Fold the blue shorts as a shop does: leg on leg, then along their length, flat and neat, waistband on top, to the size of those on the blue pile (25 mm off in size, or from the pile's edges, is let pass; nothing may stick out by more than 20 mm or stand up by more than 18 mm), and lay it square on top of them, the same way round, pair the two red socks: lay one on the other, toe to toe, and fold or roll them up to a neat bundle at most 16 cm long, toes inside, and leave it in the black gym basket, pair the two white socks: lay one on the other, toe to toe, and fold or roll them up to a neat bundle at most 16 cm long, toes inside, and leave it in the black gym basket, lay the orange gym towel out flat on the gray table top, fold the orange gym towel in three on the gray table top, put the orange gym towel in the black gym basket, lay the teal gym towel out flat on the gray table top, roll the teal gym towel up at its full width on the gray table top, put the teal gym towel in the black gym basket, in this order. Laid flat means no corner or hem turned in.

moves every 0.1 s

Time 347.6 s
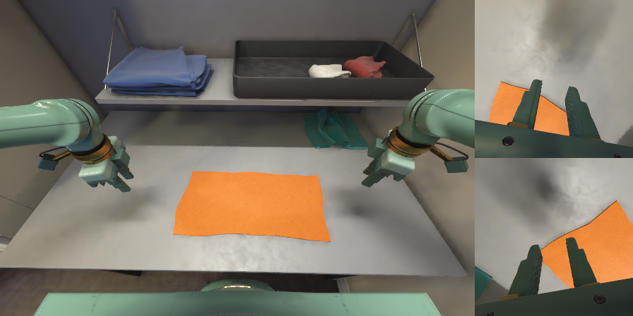C552 R587604307500600499449500414030e632546251 L422606306500600500484500599030e368532262 E500552

B499501495
B498503486
B496506477
B495508468
B494510458
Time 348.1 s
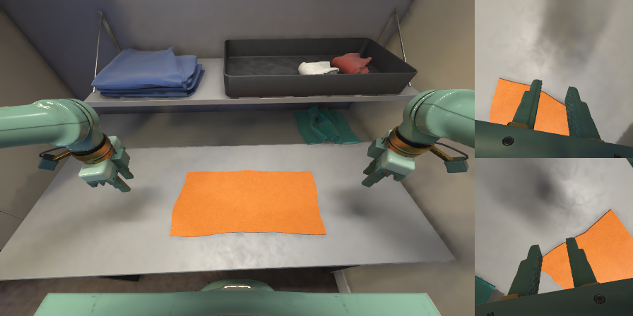C552 R587604307501600499449500414030e632546251 L422606306500600500484500599030e368532262 E500552

B492512449
B491514442
B490516435
B489517431
B489518427
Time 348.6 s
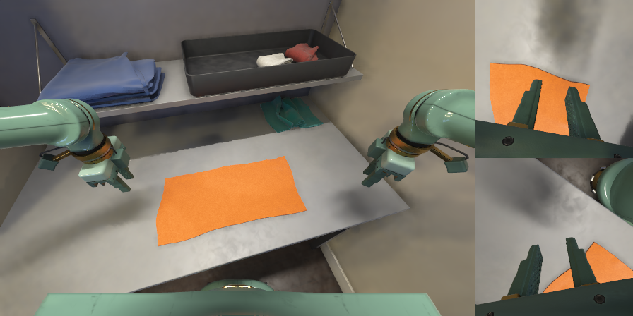C552 R587604307500600499449500414030e632546251 L422606306500600500484500599030e368532262 E500552

B489519423
B488519420
B488519421
B489519422
B489518424
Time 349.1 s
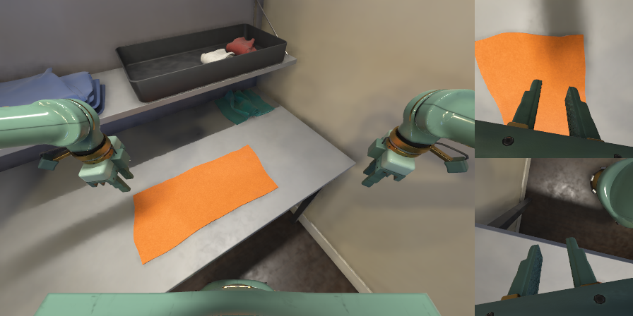C552 R587604307500600500449500414030e632546251 L422606306500600500484500599030e368532262 E500552

B489518427
B490517432
B490515438
B491513444
B493511452
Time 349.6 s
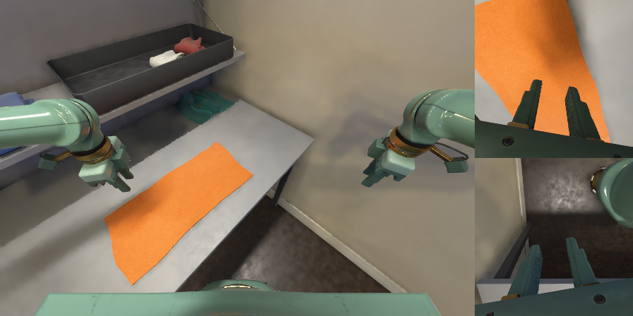C552 R587604307500600500449500414030e633546251 L422606306500600500484500599030e368532262 E500552

R500500500 B494510460
B495508469
B497505479
B498502489
hold
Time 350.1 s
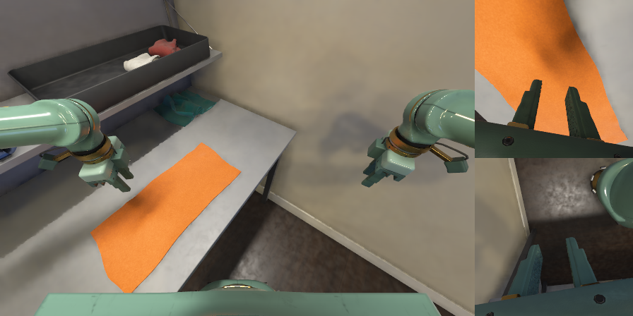C552 R587604307500600499449500414030e633546251 L422606306500600500484500599030e368532262 E500552

hold
hold
E502500
E518503
E542507
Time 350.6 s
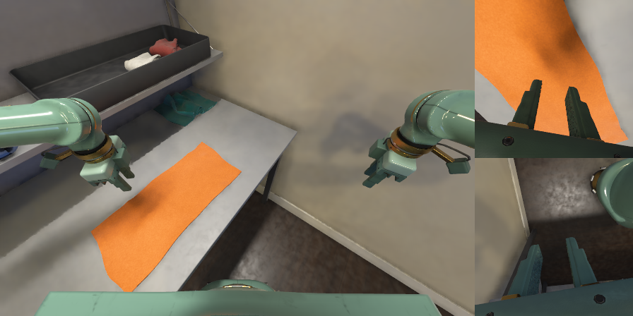C552 R589604305500600499448500415030e633546249 L424606308500600500485500599030e369532264 E501552

E563510
E564510
E545507
hold
hold
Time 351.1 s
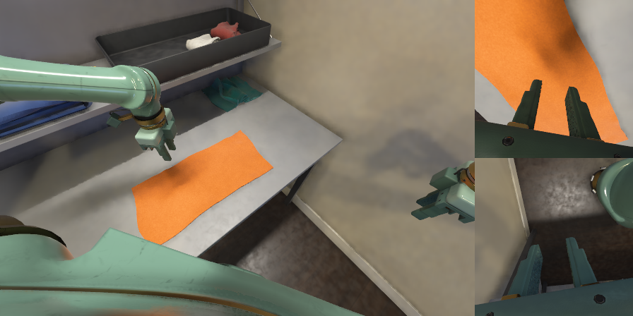C554 R606603279500600499427500432030e634545212 L448605325500600500513500599030e384531298 E517554

hold
hold
hold
hold
R491500505 L506500505500503501500
R483500511501500501500 L511500511501505501500
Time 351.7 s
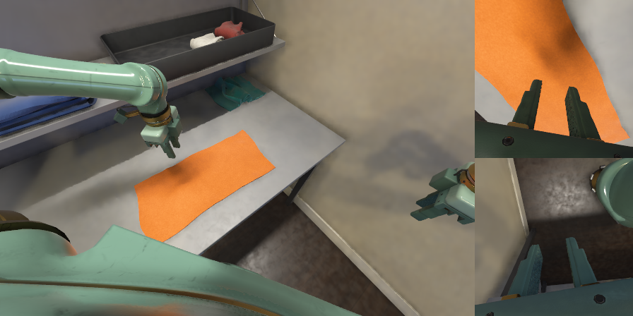C554 R604603279500600500426500433030e634546213 L451605328499600500517500599030e386531301 E517554

R479500515502501501500 L514501516501506501500
R476500516502501501500 L516501517501507502500
R473501517502501502500 L518501517502508502500
R471502518502501502500 L519502519502509502500
R469502520502501502500 L520502521502510502500
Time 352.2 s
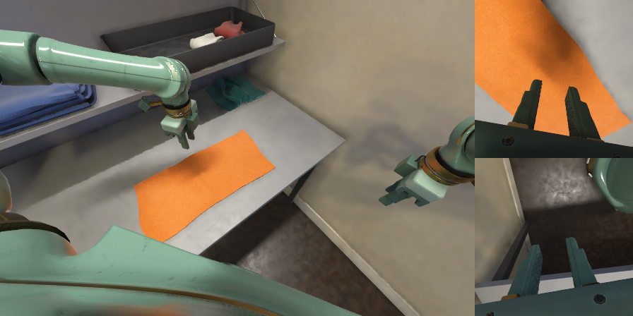C554 R590604289497600503425500434030e631549225 L460606338495600503531499595030e397530310 E517554

R468502521503501502500 L521504522502510503500
R467503522503501502500 L522505522503511503500
R466504523503501502500 L522505522503512502500
R464505524503501502500 L522506523502512502500
R464506524503501502500 L523508524502512503500
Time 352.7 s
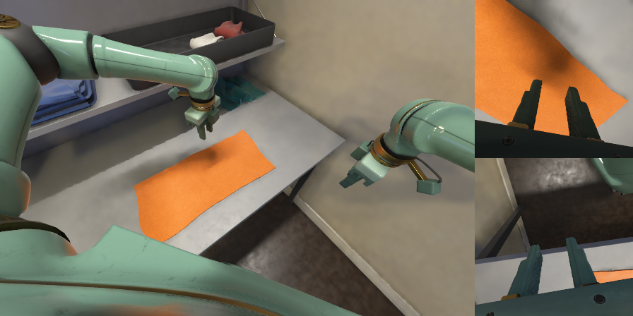C554 R571606302494600508424501435030e624554243 L473609350491599507551498586030e413532318 E517554

R465507524503501503500 L523509524503512503500
R465508524503501503500 L523509524503513503500
R465508524503501502500 L523510523503513503500
R465508524503501502500 L522511523503513503500e531509505
R466510524503500502500 L521511522503512503500
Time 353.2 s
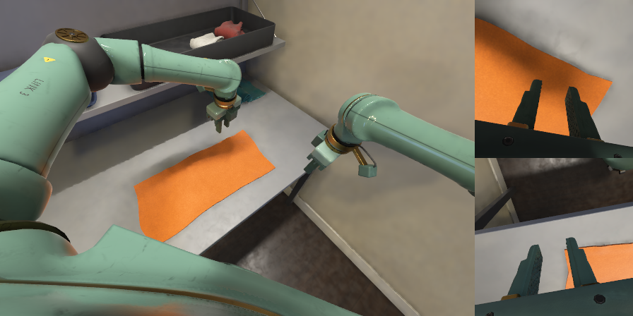C555 R552611316490599512422500437030e612559259 L486615363487598514570499571030e431538322 E517554

R467512524 L521511521503512503503
R467516524 L521512520503509502500
R468519524 L521514520
R471522522 L520517520501502500500
R474523519501501501500 L520518519
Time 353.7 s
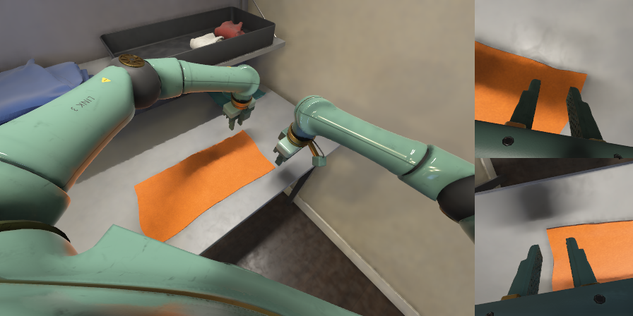C555 R535622329490599513423500437030e594565271 L497624374486598517578500563033e449547322 E517554

R479523516 L516519515
R483524514501500500500 L512520511
R487523511 L506519506
R492521508 L502518503
R496521505 L501517501
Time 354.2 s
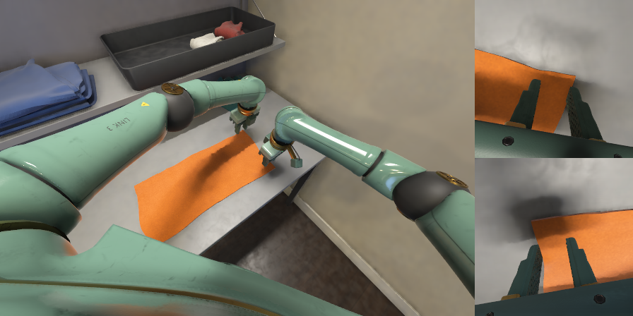C554 R527634335490599513422500437030e581572275 L502634378486598517578500563033e465557316 E517554

R498520503 L500516500
R500512501 L499510500
hold
hold
hold
R500500500
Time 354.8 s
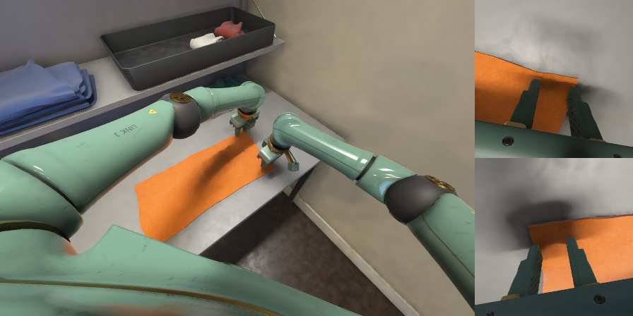C554 R527639336490599514422501437030e579574274 L502638379486597518578500563033e468560314 E517554

hold
L500499500
L501499501
L501500500
hold
hold
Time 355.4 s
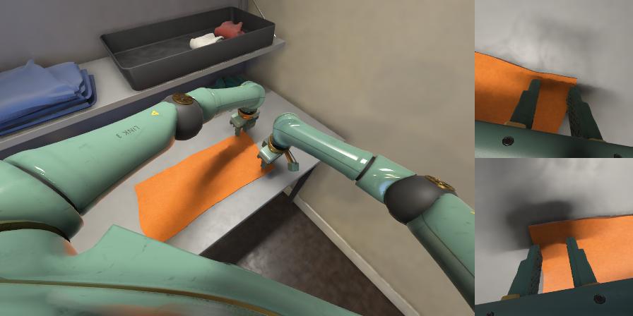C554 R527639336490598514422501437030e579574274 L502638379486597518578500563033e469561314 E517554

hold
R500502500 L500501500
R501506501 L501505501
R502509501 L502508500
R501509500 L501508498
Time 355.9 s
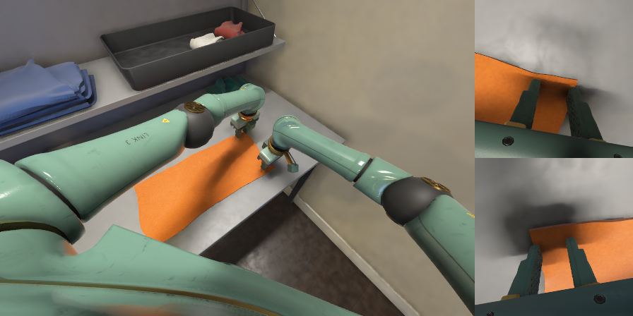C554 R527642336490599514422501437030e578575274 L502640379486598518578500563033e475563310 E517554

R500507499 L499504499501500500497
L499502499500500500509
hold
hold
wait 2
R500503499500500500495 L499503500500500500494
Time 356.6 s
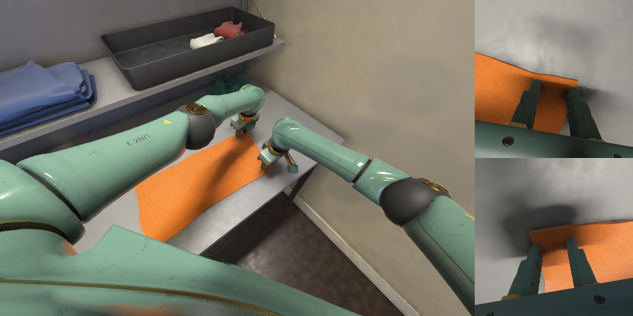C554 R527642337490598514422501437030e578576274 L503641379486597518578499563032e476564310 E517554

R499503499 L499503499
R499503499500500500495 L498502498500499500495
R499503498 L498502498
R499503498500500500495 L497503498500500500495
R498503498 L497503498
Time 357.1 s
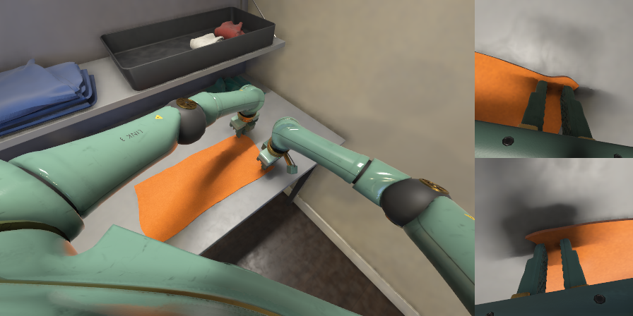C554 R527642336489598514422501437017e578576274 L502641379486597518577499563018e470563313 E517554

R498503498499500500495 L497502498500500500494
L497502498
R498503498500500500496 L497503498500500500497
R498502497 L497503497
R499503498500500500497 L497503498499500500497
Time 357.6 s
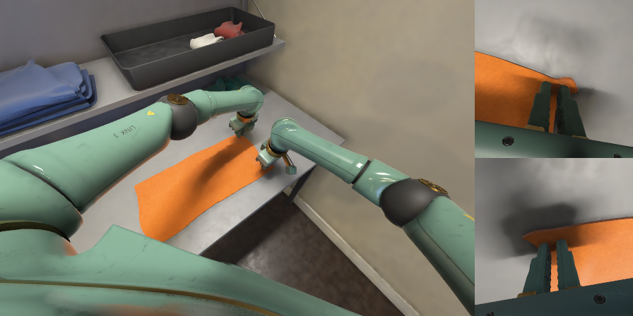C554 R526642336489598514423501437009e578576274 L501641378486597519577499563010e466562315 E517554

R498503498 L496502498
R499503498 L496503498
R498503498499500500495 L496503498
hold
hold
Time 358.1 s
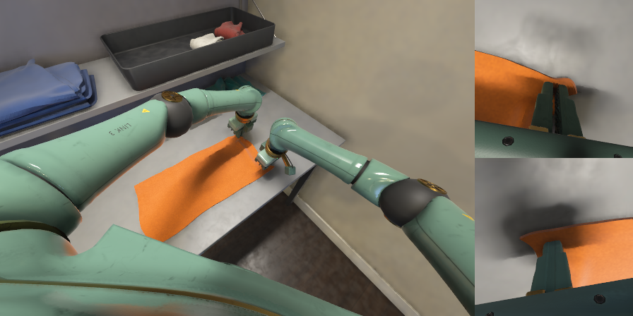C554 R525642335489598514423501437000e577576274 L500641377487597518578499563005e463561316 E517554

L498502499
hold
L498503499
R499502498
hold
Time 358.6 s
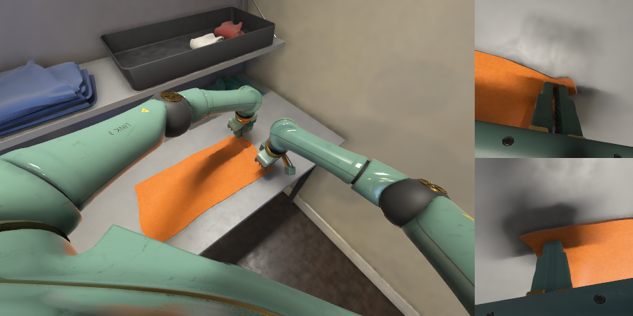C554 R525642335489598514423501437000e577576274 L500641377487597518578499563005e463561316 E517554

hold
hold
R500500499500500500510 L498502499500500500509
R500498499500500500530 L498500499500500500525
R500495500 L498497499
R500493500500500500524 L498494499500500501524
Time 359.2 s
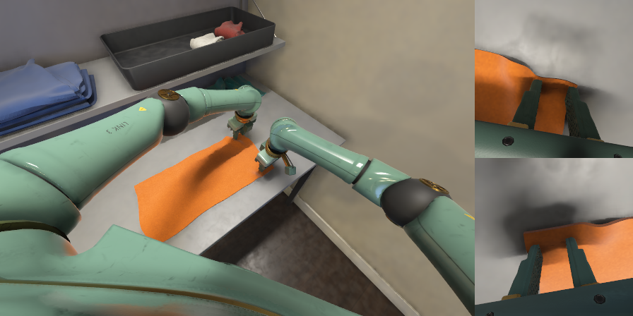C554 R525641335489598514423501437030e578576273 L500640377487597518578499563030e461560317 E517554

R499494499 L498494498
R498496498 L498496498
L499498499
hold
hold
hold
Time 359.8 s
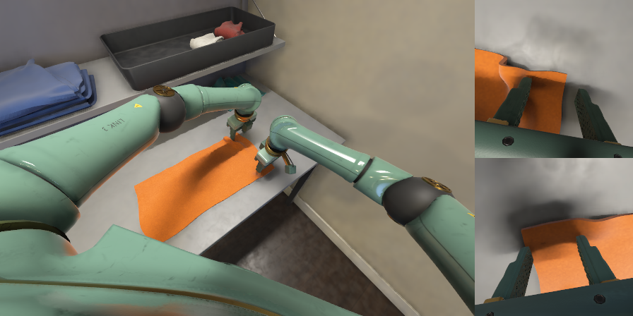C554 R524639334489598514423501437054e578575274 L499638376486597518578500563054e460559318 E517554

hold
R500500499
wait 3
L497500499504500502460
L496501498507500504460
L497501498505500504467
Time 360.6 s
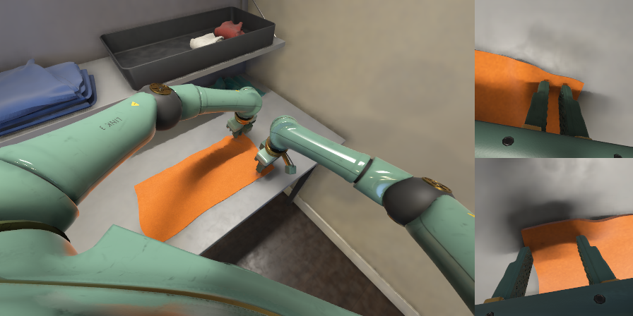C554 R525639334489598514423501437054e578575274 L498639376482595524578498563000e458558318 E517554

hold
hold
hold
L499500500
L499503500
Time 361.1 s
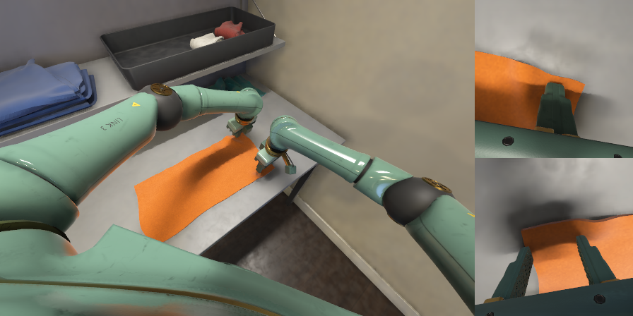C554 R524639334489598514423501437054e578575274 L498639376481595525578499563000e458558318 E517554

L500505499
L500505499
L500503500
hold
hold
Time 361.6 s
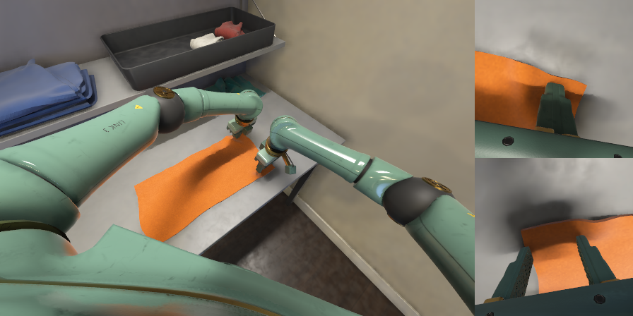C554 R524639334489598514423501437054e578575274 L498640376481595525578499563000e459560318 E517554

L502501501
L504501503
L505501503
L505500503
L505501504
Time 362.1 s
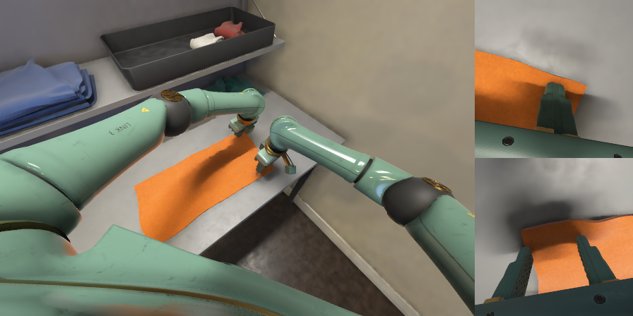C554 R524639334489598514423501437054e578575274 L500640378481595524578499563000e463561316 E517554

L506501504
L506500503
L505501503
L505501504
L505500504
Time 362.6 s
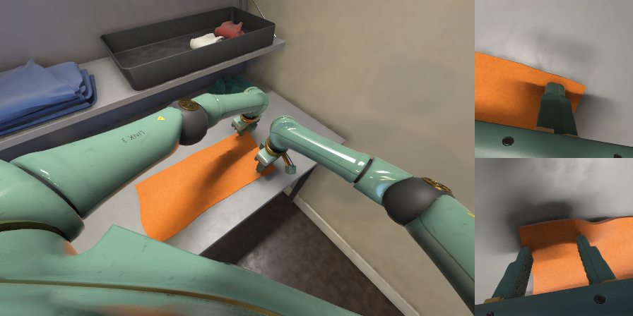C554 R525639334490598514423501437054e578575274 L503640380481595524578499563000e472563312 E517554

L504501502
hold
hold
hold
L500497500e485495510
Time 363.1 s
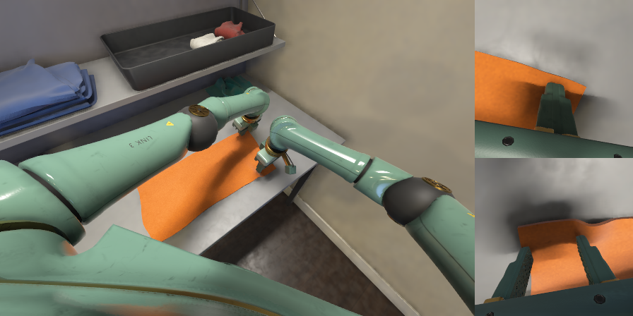C554 R524639334489598514423501437054e578575274 L504640380482595524578499563000e477564309 E517554

L500493500500500500510e479492513
L499492500500500500509e485493509
L499492499500500500530e488493506
L496494497e484493508
L493497495500500500535e479494509
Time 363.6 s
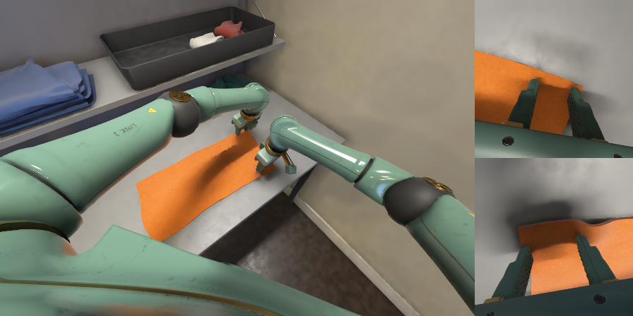C554 R524639334489598514423501437054e578575274 L502636379481595525578499563050e468560315 E517554

L492499494e479494508
L492499494e482495507
L495499495e489497504
hold
hold
hold
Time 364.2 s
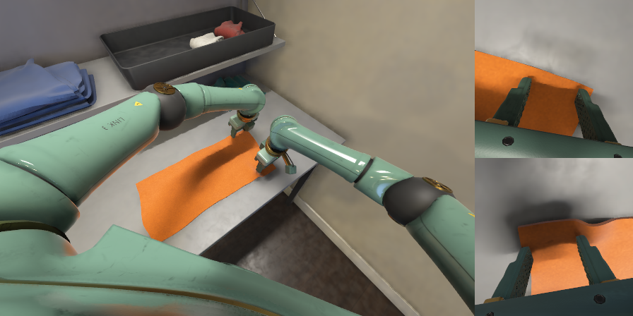C554 R524639334489598514423501437054e579575274 L500636377481595525578499563054e460558318 E517554

hold
R500501499 L502502501
R500505499 L506506504
R501507500 L506509504
R500508500 L503510502
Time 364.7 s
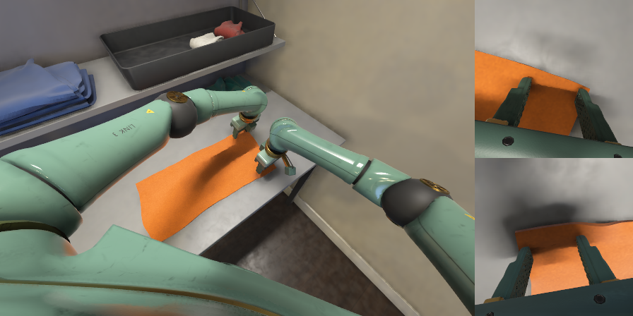C554 R525641334489598514423501437054e578576273 L502639379481595524578499563054e466561315 E517554

R499507499 L500508500
R500505499 L500505500
R500504499
R500503499 L500504500
R500503499499500500494 L500503500500500499493
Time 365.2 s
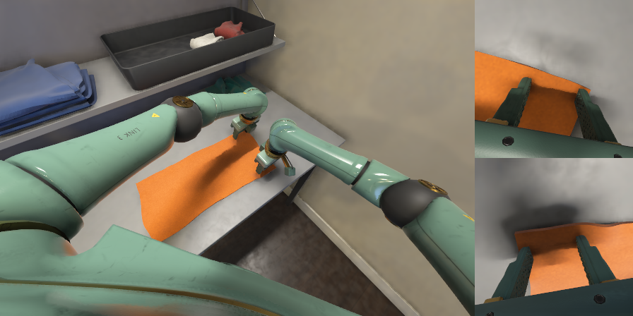C554 R524642334489598514423500437050e578577274 L502640379481595525578499563054e469562314 E517554

R499503499 L499503499
R499503499500501499495 L498503499500500500490
R498503498 L498502499500500500496
R498503498500500500495 L498502498500500499497
R498503498 L497503498
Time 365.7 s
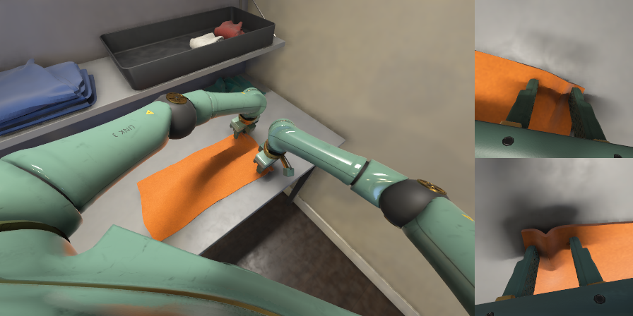C554 R524642334489598514422501437038e577577274 L501640378482595525578499563038e465561315 E517554

R498502498500500500495 L497503498500500500495
R498503497 L497502498
R498503498500500500495 L497502498500500500495
R498502497 L497503498
R498503498500500500495 L497503499500500500495
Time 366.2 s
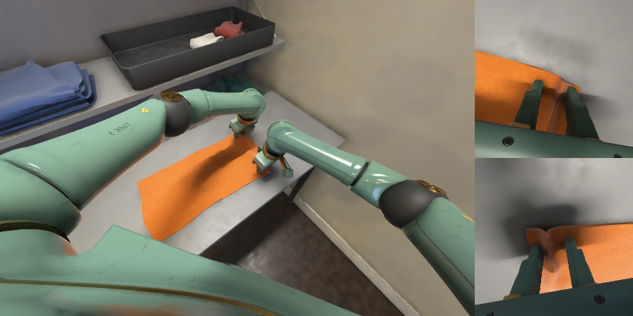C554 R523642333489598514422501437023e578577273 L500640378481595525578499563024e463561316 E517554

R498503498 L497502498
R498502498500500500495 L497503498500500500496
R498503498 L497503498
R498503498500500500495 L497503498500500500494
L496503498
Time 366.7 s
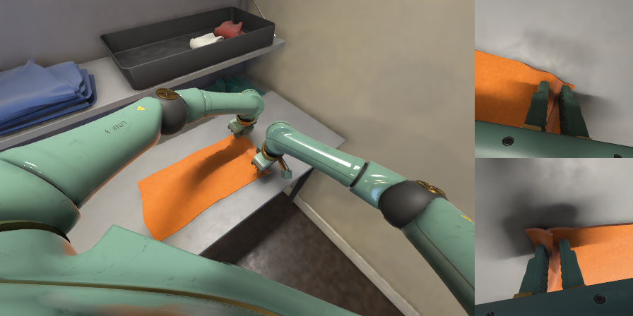C554 R522642332489598514422501437015e577577273 L499640377482595525578498563014e460560317 E517554

R498503498499500500494 L496503498499500500495
R497502498
R497503498500500500496 L497503498500500500496
R498503498 L496502497
R498502497
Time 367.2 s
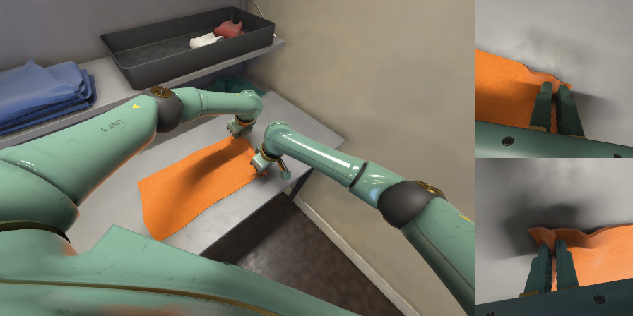C554 R521642331489598514422501437007e577577273 L498640376482595525578498563008e458560318 E517554

R497502497 L496503498
R498503498
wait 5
R500502499
hold
hold
R499499499 L497498499
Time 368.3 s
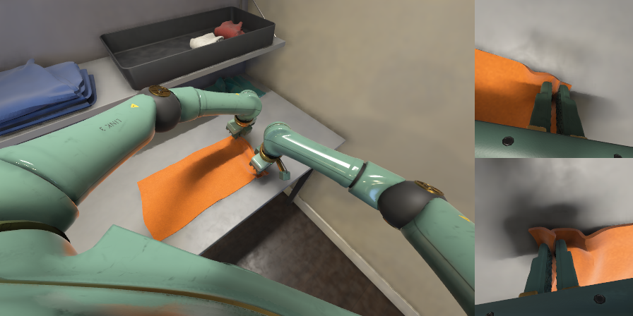C554 R520642331489598514422500437007e577577273 L497640376482595525578498563007e457559318 E517554

R498495499 L496494498
R498492499500500499500 L495491498
R498490499 L495489498499499500500
R497490498500500500490 L496488497
R497490498 L495488497500500500490
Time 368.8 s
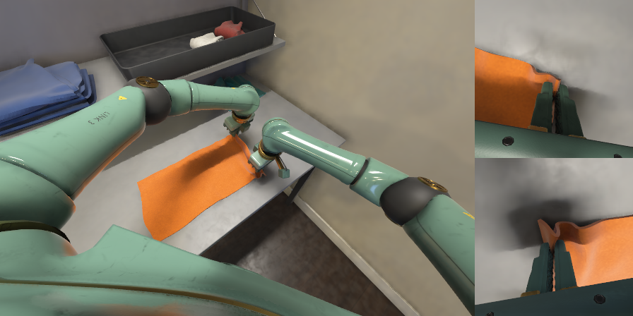C554 R519637330490598514422501437005e577576274 L495635374482595524578499563006e452556320 E517554

R496489498500500499500 L494488496500500499500
R495489498500500498500 L493487496500500497500
R493488497501500497500 L492486495501500497500
R493488496502500497500 L491487494501501497500
R491488495502500497500 L490487493500501497500
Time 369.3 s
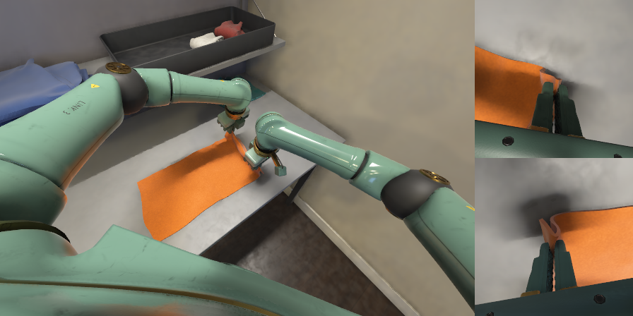C554 R516631329494599516422505437005e576572276 L491628372487596526578494562005e441550322 E517554

R490489495501501496500 L489488492500500496500
R490491495502501495500 L488489492501500496500
R489493494502500495500 L487491492502501495500
R489493492503500495500 L487492490502501495500
R488493492503500495500 L486493490502501495500
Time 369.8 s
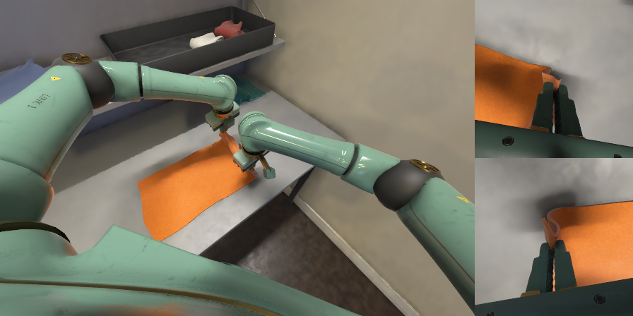C554 R510626325502598520423515438005e572569279 L484622367495596529578485561005e427546321 E517554

R487495492503501495500 L485494489502501494500e471493494
R486496491503501495500 L484495489502501494500
R487497490504500494500 L484496489503501494500
R487498491504500494500 L484497489503501494500
R487499492504501494500 L485500489503501494500
